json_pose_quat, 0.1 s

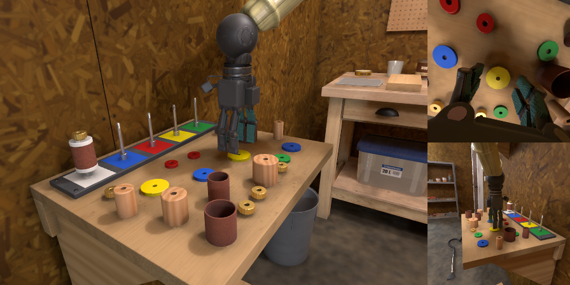R 700 -398 923, 1 0 -100, -42 -91 0, 69. Base. Camera 631 208 1165, 19 -91 -37, -98 -19 -4
{"arm": {"position": [0.700, -0.398, 0.923], "rotation": [0.001, 0.976, -0.217, 0.005], "gripper": 0.069}, "base": [0.000, 0.000, 0.000]}

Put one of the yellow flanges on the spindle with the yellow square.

{"arm": {"position": [0.697, -0.397, 0.921], "rotation": [0.000, 0.976, -0.217, 0.002]}}
